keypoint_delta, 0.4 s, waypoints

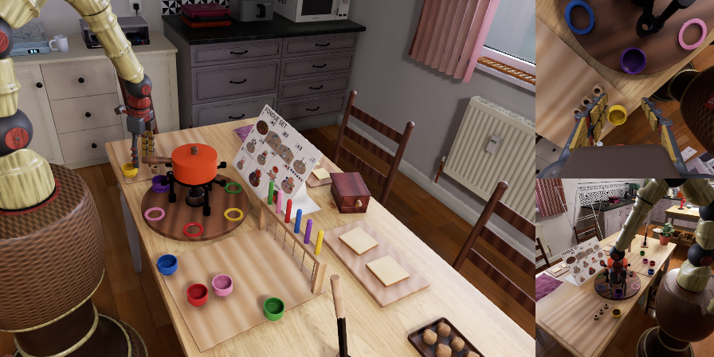R -391 808 1236, -7 100 2, -27 0 -96, 67. Base. Camera 927, 4 57 82, 100 -7 0

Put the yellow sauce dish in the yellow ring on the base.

R450518541478498514475497500 B500500500
